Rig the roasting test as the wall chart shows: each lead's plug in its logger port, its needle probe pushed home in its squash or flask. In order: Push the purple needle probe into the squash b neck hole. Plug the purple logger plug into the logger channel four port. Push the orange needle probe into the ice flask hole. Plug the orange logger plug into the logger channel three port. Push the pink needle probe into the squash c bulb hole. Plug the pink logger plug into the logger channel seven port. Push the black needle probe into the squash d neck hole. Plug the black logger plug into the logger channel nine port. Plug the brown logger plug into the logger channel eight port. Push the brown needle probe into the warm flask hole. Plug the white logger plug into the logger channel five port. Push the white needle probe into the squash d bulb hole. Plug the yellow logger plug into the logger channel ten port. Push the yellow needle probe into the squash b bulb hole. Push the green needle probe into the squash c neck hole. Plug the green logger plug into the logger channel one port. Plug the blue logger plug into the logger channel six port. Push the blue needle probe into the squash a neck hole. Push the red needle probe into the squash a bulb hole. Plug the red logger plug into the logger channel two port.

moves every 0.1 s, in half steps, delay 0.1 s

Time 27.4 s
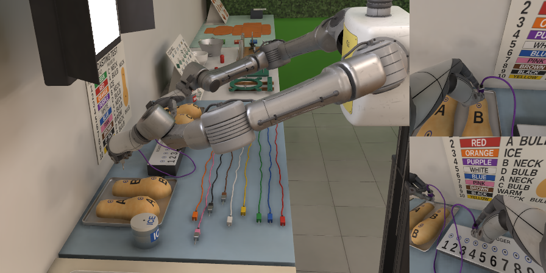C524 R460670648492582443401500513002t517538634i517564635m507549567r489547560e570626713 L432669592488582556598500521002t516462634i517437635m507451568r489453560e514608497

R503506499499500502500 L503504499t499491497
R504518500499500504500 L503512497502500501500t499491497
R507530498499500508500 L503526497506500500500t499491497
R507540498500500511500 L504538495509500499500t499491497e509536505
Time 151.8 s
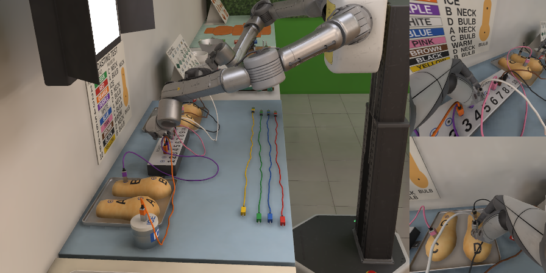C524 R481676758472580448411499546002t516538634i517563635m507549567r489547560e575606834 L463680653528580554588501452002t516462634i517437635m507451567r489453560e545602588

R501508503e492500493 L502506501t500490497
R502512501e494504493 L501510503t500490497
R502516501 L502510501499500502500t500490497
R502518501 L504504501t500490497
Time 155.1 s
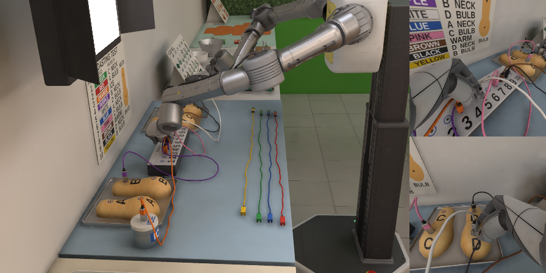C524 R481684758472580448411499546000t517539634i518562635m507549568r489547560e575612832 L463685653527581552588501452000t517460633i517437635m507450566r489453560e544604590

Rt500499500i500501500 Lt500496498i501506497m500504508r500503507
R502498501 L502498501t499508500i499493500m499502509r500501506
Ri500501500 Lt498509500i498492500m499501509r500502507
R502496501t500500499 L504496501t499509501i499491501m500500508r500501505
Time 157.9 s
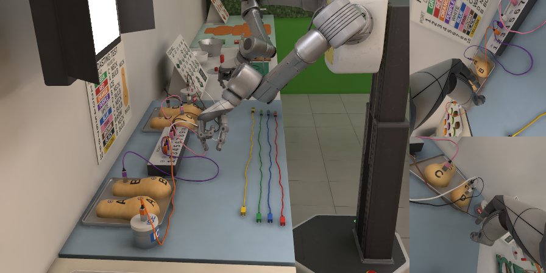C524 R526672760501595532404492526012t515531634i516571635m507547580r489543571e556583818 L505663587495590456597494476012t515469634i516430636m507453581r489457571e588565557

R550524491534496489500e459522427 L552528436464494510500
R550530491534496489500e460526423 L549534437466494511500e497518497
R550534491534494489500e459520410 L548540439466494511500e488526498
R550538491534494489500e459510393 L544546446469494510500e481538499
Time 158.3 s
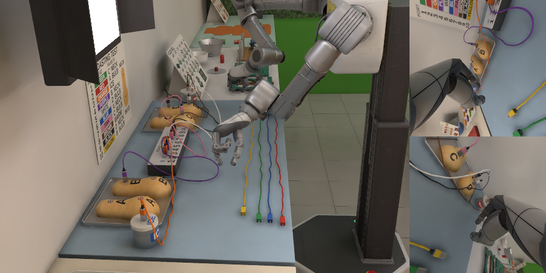C524 R536677760506584553402494520012t515531634i516571635m507547580r489543571e548588804 L514669573490576435598497482012t515469634i516430636m507453581r489457571e591568555

R550542491532494488500e460506378 L539552453474494507500e479544499
R548542490531496490500e470514376 L531558462479496505500
R548540492529496490500e481524386 L526562469481496506500
R538532495524496492500e489522408 L522556476483496504500
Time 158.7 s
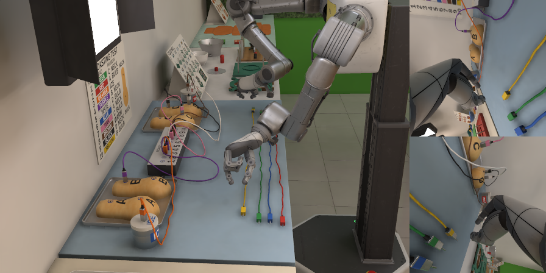C524 R546685758509569572401497515012t515531634i516571635m507547580r489543571e540590781 L522681562489562422599499485012t515469634i516430636m507453581r489457571e587577555

R527522497517498494500e495516432 L517544483489498502500
R516512497510498497500e498508461 L512526492493498502500
R509504499e499500480
hold
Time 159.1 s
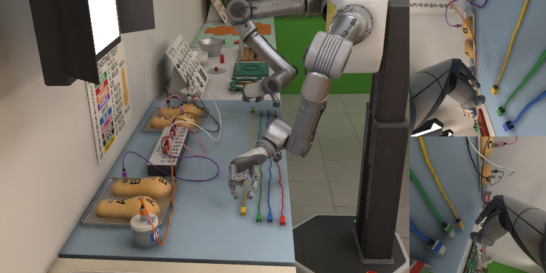C524 R551689758510560579401499513012t515531634i516571635m507547580r489543571e539594767 L524689558489556418599501487012t515469634i516430636m507453581r489457571e582585557

hold
L502498501
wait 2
R501502503 L502498501
L502498501
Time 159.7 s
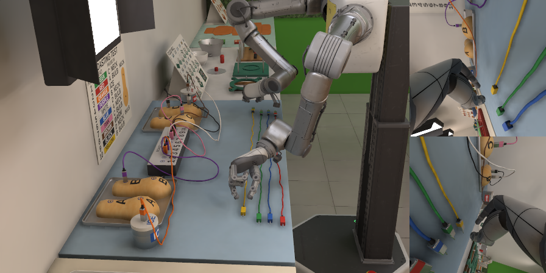C524 R551689758510560579401499513012t515531634i516571635m507547580r489543571e539593766 L524689558489556418599500487012t515469634i516430636m507453581r489457571e582585557

R503500503
hold
hold
R500510500503502499500e500506487 L501508498
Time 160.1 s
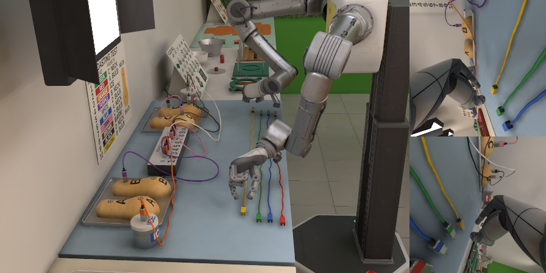C524 R551689758510561579401499513012t515531634i516571635m507547580r489543571e539594766 L524689558489556418599500487012t515469634i516430636m507453581r489457571e582585557

R498524499505502498500e500508472 L500522496501502498500
R498534499505500498500 L500534496503502499500
R498538499504500500500 L501538498
R500536500 L502534501
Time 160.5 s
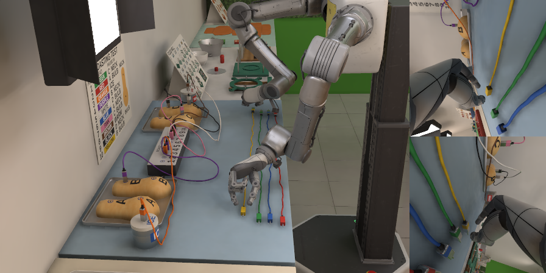C524 R550694758511558581401500514012t515531634i516571635m507547580r489543571e539596762 L524695557489557419599500487012t515469634i516430636m507453581r489457571e580588558

R501528503 L503526503
R503514503 L502512505
hold
L501498503
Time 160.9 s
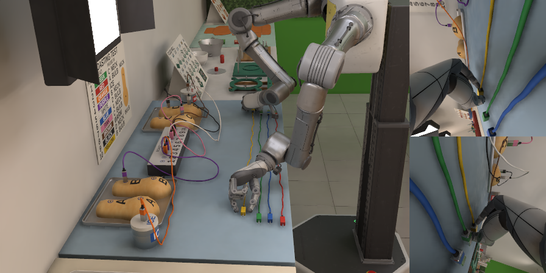C524 R550699758511557581401500514012t515531634i516571635m507547580r489543571e540602761 L524700557489557419599500487012t515469634i516430636m507453581r489457571e578593559

R502500501 L502498501
hold
Rt500501500i500498500 Lt500498500i500503500
Rt501504500i501495500 Lt501495500i501506500
Lt501495500i501507500
Rt501504500i501495500 Lt501495500i501508500
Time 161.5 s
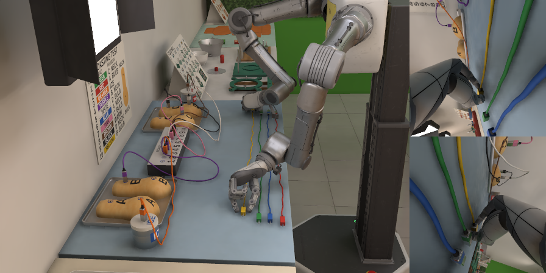C524 R550700758511557581401500514008t516533634i517568636m507547580r489543571e540602761 L524700557489557419599500487007t516466634i517433636m507453581r489457571e578593559

Rt501504500i500495500 Lt501495500i501508499
Ri500494500 Lt501498500i501506499
Rt500504500i500494500 Lt501492497i502511496m500500499r500500499
Rt500505499i501494498 Lt502483494i504519493m500500496r500500497
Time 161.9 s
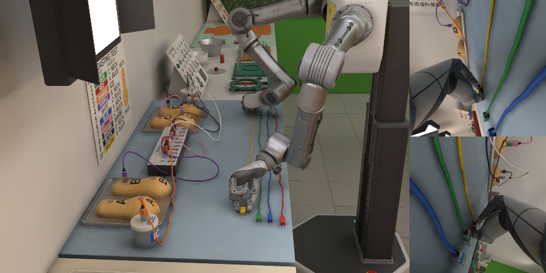C524 R550699758511557581401500514003t516536635i517563637m507547580r489543571e540602761 L524700557489557419599500487002t516464635i517437636m506453580r489457571e578593559

Rt501513495i502487494m500500497r500500497 Lt503477491i505525489
Rt502521492i504479491 Lt502478491m500500497r500500497
R502498501t502522491i504479491m500500496r500500497 L503498503t502478492m500500497r500500497
R501488496t502522492i504479491m500500497r500500497 L504484508t502480493i504522491m500500497r500500497
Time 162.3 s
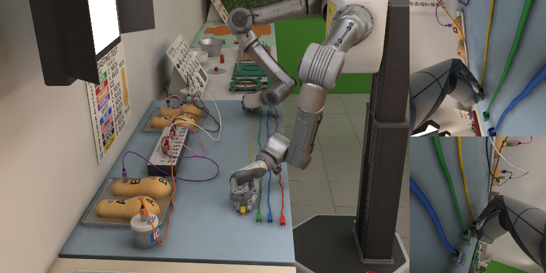C524 R550699758511557581401500514000t516538634i518562635m507547577r489543568e540602761 L524700557489557419599500487001t516462634i517438636m507453576r489457567e578593559

R501478492t502521492i503478491m500500497r500500497 L503468516t502482494i504520492m500500497r500500497
R499462485498500499500t502521492m500500497r500500497 L502450529t501488497i502513496m500500497r500499497
R499452480496500500500t502521492m500500497r500501497 L501440539504500500500t501490497i502512496m500500497r500499497
R494450481488502504500t502521492m500500497r500501497e494448504 L489440558515502495500t501488496i501513495m500500497e504456500
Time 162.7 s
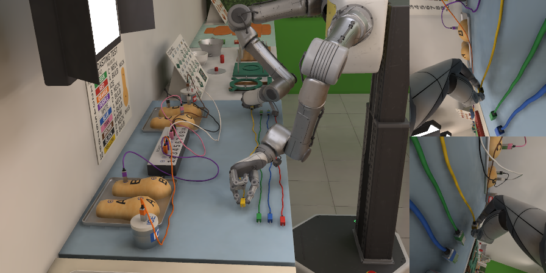C524 R550693754511559580401500514000t517538634i517562635m507547573r489544564e539596761 L524691563489558420599500486002t516463634i518438636m507452572r489456563e581587557

R490454486481504506500t502521492m500500497r500501497e495436509 L478446577522504491500t501485495i502515494m500500497r500499498e499458502
R488464493474504507500t502521492m500500497e497440525 L468452591527506491500t501487496i501513496m500500497e494464504
R488472498471504508500t502521492m500501498r500501498 L467456594531506490500t501489497i501511497m500499498r500499499e491468507
R489476500469504508500t502521492m500501498 L464454596533506491500t501488497i502513496r500498499
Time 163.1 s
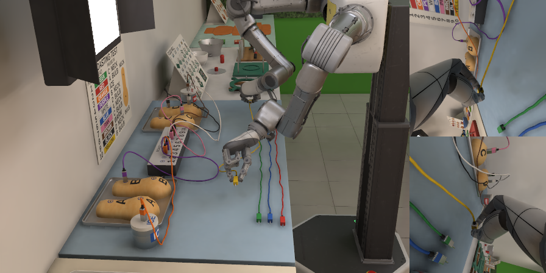C524 R547686752510570571401498516001t517538634i517562635m507547569r489545561e538587763 L519683578490571430598497483002t516463634i517438636m507452569r489455561e581581558

R489478500469504508500t502521492r499502499 L464454596534506489500t502485495i503515494
R489480500469504508500t502521492m500501499 L466456596534506489500t501487496i502513495
R489482500471504508500t502521492 L467458594533506491500t502485495i503515494
R489480502471504508500t502521492 L465458594533506491500t502483494i503517493
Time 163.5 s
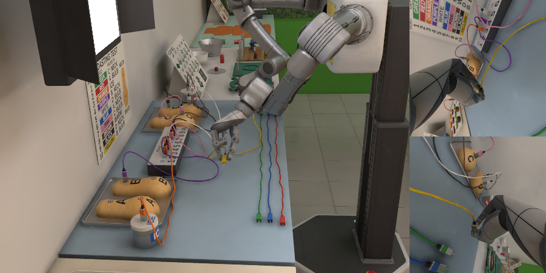C524 R544682750507584553402496519001t517538634i517562635m507549568r489547560e539580775 L512674599494586450597493478002t516463634i517438636m507451568r489453560e579575559

R490480503471504508500t502521492 L465458594533506491500t502481493i503520492e469478520
R490482503469504508500t502521492 L465456594533506491500t503479492i503522491
R490482503469504508500t502521492e524496579 L465456594534506489500t503477491i505524490
R489482502469504508500t502521492e531512588 L465458594534506489500t503477491
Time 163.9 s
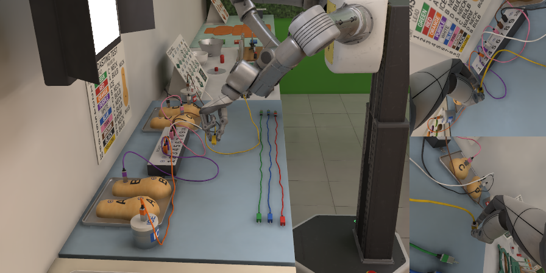C524 R541679750503594534403495523001t517538634i517562635m507549568r488547560e542576789 L504667619499596472596492472002t516462634i517438636m507451568r489453560e573571563

R490484503469504508500t502521492e537524595 L463458593533506491500t503478492
R490484503471504508500t502521492e541532590 L463458593533506491500t503478492
R490482503471504508500t502521492e546534590 L463460593533508491500t503478492
R490484503469504508500t502521492 L461464594533508491500t503477491
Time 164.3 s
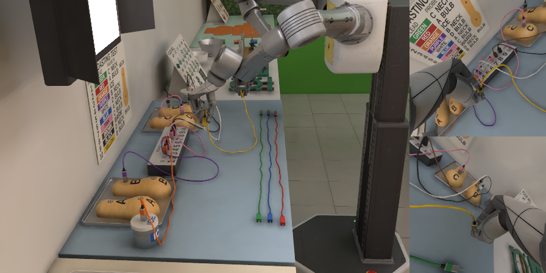C524 R538675749498599511404495528001t517538634i517562635m507549568r488547560e552582811 L495658643508600498593492464001t516462634i517438636m507451568r489453560e564567570

R489484502469504510500t502521492 L457470593533506491500t503477491
R489484502469504510500t502521492 L451478591533504491500t503477491
R490484503469504508500t502521492 L447484589533506491500t503477492
R491484501469504508500t502521492 L441490589531506490500t503478492
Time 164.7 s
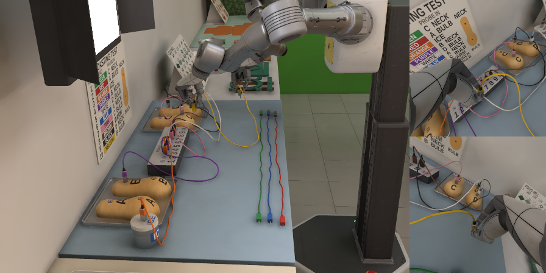C524 R535672748493599492405495531001t517538634i517562635m507549568r488547560e559583821 L487653661515597518591494460001t516462634i517438636m507451568r489453560e556567576

R491486501471504508500t502521492e543506546 L437496588531506492500t503477492e435504572
R489486502471504510500t502521492 L434502584531504492500t503477491
R489486500469504510500t502521492 L434506580531504492500t503477491
R491486501469504508500t502521492 L442520575528504493500t503477491
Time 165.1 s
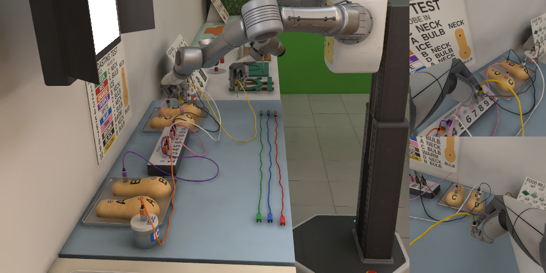C524 R532668747485594469406497535001t517538634i517562635m507549568r488547560e570586833 L472653682524588541589497454001t516462634i517438636m507451568r489453560e540569594

R492486499469502508500t502521492e542512535 L454540562521504495500t503477491
R492486499471502508500t502521492e538512529 L472562536514502497500t503478492
R492488499474502507500t502521492 L490576515t503478492
R494492498481502506500t502521492 L500568504t503478492
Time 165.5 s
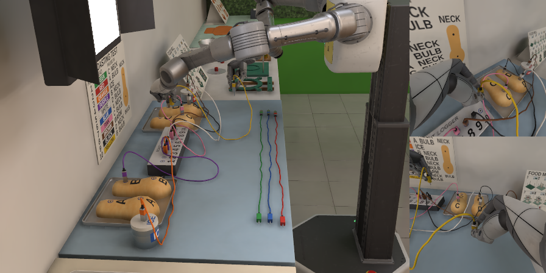C524 R530666747480586453407499537001t517538634i517562635m507549568r488547560e577588839 L465662692528582550587499452001t516462634i517438636m507451568r489453560e535584600

R498492499488502504500t502521492 L502546501t503477491
R500496500493502502500t502521492 L503524499t502481493i504521492
Rt502521492 Lt501488496i502514495m500500499
Rt502521492 Lt501490497i502512496
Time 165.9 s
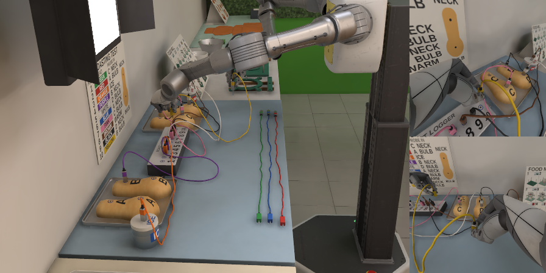C524 R529665746478582447408500538001t517538634i517562635m507549568r488547560e581590841 L465670693528582550588500452002t516462634i518438636m507451568r489453560e535593603

R503498499t502521492
Rt502521492
Rt502521492
R503498497t502521492
Rt502521492
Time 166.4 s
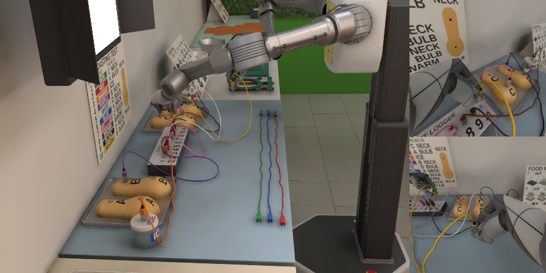C524 R529665746478582447408500539001t517538634i517562635m507549568r488547560e581590841 L465671692528582550588500452002t516463634i517438636m507451567r489453560e535593603

Rt502521492
Rt502521492
R503498499t502521492
Rt502521492
Rt502521492 L504504500
Rt502521492 L505516498501500503500
Rt502521492 L506530496503500503500
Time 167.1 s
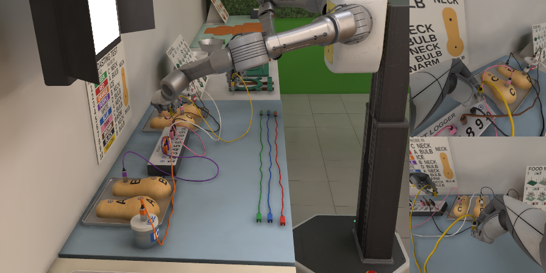C524 R529665746478582447408500539001t517538634i517562635m507549568r488547560e581590841 L465671692528582550588500452002t516463634i517438636m507451567r489453560e535593603

Rt502521492 L508540495504500506500
Rt502521492 L512538496505500504500
Rt502521492 L516526497
Rt502521492 L516512497
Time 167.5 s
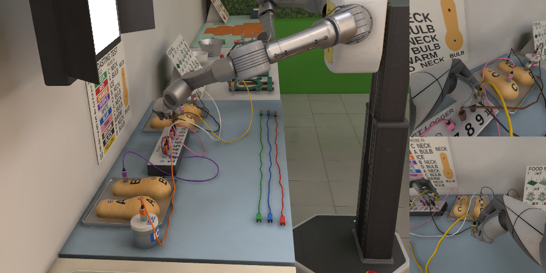C524 R529665746478582447408500538001t517538634i517562635m507549568r488547560e581590841 L466678692526581552588504452002t516463634i517438636m507451567r489453560e536600602

Rt502521492
Rt502521492
Rt502521492
Rt502521492
Rt502521492
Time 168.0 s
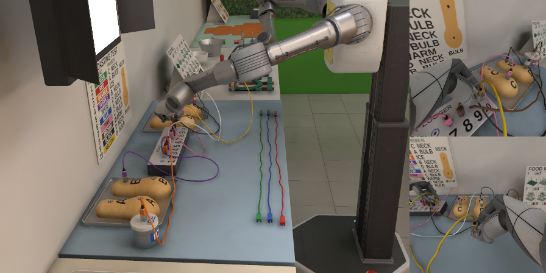C524 R529665746478582447408500539001t517538634i517562635m507549568r488547560e581590841 L467680691525581553588504452002t516463634i517438636m507451567r489453560e537601601

Rt502521492
Rt502521492 L504502501t501486496i503516494e494502511
Rt502521492 L502508501t501485496i503517494e493500514
Rt502521492 L501512503497500501500t502485495e495506513
Rt502521492 L502516501t502483494i503518493e498514510
